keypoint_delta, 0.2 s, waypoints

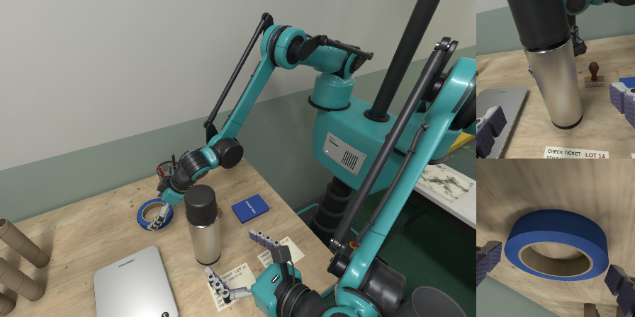R -264 619 453, -60 80 -1, 3 1 -100, 116. L -11 484 249, -64 34 69, 73 1 68, 116. Camera 645, 1 65 76, 100 -1 0

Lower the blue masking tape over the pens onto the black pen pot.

R490513500499502498499499498 L500500500
